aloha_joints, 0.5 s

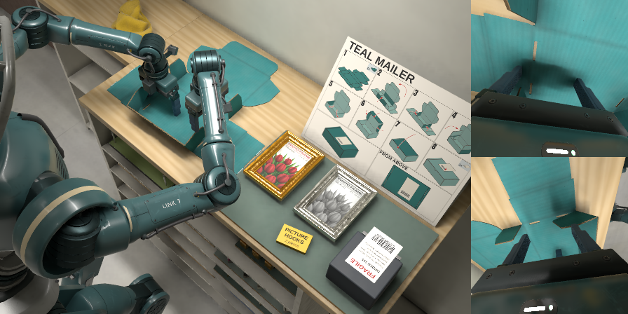R joints 66 16 -57 78 63 -104 141, 530 -70 87, 3 8 -100, -100 0 -3, 83. L joints 83 24 -98 78 -94 78 -125, 526 112 15, 1 0 -100, 1 -100 0, 104. Torso joints 346. Base. Camera -59 -721 1124, 42 40 -81, 67 -74 -1
[1.451, 0.424, -1.708, 1.356, -1.647, 1.360, -2.183, 0.94, 1.154, 0.281, -0.999, 1.364, 1.098, -1.810, 2.465, 0.75, 0.346, 0.000, 0.000, 0.000]

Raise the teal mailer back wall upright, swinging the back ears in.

[1.432, 0.422, -1.717, 1.346, -1.650, 1.346, -2.203, 0.95, 1.166, 0.313, -1.001, 1.467, 1.117, -1.843, 2.527, 1.00, 0.344, 0.000, 0.000, 0.000]
